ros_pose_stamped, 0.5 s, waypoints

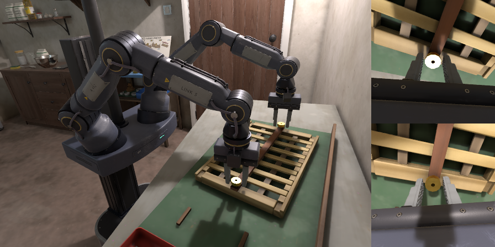R 604 -100 63, 1 0 -100, 97 24 1, 34. L 620 290 62, 0 0 -100, -98 -22 0, 34. Base. Camera 804 -559 506, -55 70 -46, 81 58 -9
right_pose: {position: {x: 0.6039, y: -0.0995, z: 0.0628}, orientation: {x: 0.616, y: 0.787, z: 0.001, w: 0.003}}
right_gripper: {position: 0.0344}
left_pose: {position: {x: 0.6197, y: 0.2901, z: 0.0618}, orientation: {x: 0.780, y: -0.626, z: 0.000, w: 0.002}}
left_gripper: {position: 0.0344}
base: {forward: 0.0000, left: 0.0000, turn_left: 0.000}

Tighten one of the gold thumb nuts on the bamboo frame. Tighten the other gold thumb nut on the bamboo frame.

right_pose: {position: {x: 0.6041, y: -0.0995, z: 0.0627}, orientation: {x: 0.073, y: 0.997, z: 0.000, w: 0.000}}
right_gripper: {position: 0.0134}
left_pose: {position: {x: 0.6202, y: 0.2901, z: 0.0624}, orientation: {x: 0.996, y: -0.085, z: 0.001, w: -0.001}}
left_gripper: {position: 0.0134}
base: {forward: 0.0000, left: 0.0001, turn_left: 0.000}
